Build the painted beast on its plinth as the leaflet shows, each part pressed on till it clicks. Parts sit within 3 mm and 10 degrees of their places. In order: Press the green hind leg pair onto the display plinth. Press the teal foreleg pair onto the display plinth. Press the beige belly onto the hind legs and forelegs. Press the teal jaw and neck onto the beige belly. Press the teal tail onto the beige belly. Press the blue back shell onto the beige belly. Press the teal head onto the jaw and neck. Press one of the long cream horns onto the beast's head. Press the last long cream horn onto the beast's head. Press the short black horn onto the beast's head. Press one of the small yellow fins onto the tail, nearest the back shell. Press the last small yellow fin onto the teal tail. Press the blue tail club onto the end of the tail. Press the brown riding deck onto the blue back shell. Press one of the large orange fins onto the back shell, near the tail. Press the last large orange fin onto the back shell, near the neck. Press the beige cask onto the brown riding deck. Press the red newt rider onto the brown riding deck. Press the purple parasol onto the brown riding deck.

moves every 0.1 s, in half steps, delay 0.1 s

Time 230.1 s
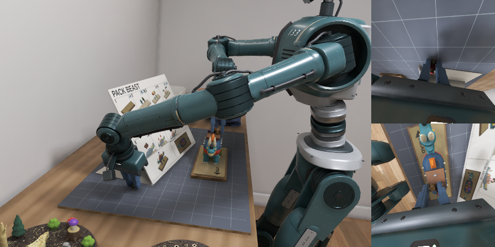C516 R529587523500600499401500512021e532521598 L469612468522588543410501544015e522535419

R502490542500502500509 L504430500
R499494568 L520432503e511458465
R498498591 L540446504
R499500606 L566460506
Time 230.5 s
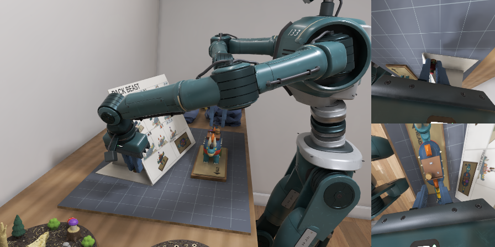C516 R529584532500600499401500512030e536519607 L471599468521588543410500544015e524527414

R499498611e575486592 L584472510502506499500
R500498613e584484587 L583480517502522499500
R500498613500502500500e591484579 L575482526499538498500
R498498614 L561486538499558498500
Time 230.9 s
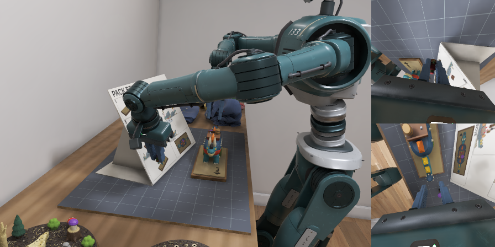C516 R529584557500600499401500512030e552516628 L487592470524588542413500550015e531522403

R497498612 L547486548500574500500
R499500602 L540486551500582500500
R499500589 L538486550499584498500
R498498562 L538488550499584498500
